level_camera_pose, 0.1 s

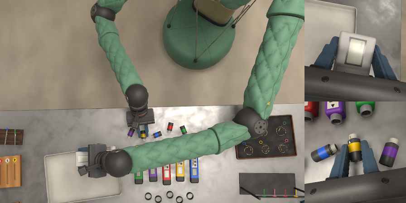R -37 1094 -4, 9 71 -70, -99 0 -13, 21. L -260 961 -94, -74 67 0, -3 -3 100, 55. Camera 1918, 0 99 12, 100 0 0
R491774249509571430401500487021 L435740226426567500497497600055

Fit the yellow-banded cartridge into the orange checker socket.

R491768249509571430401500487000 L435740226426567500497497600036
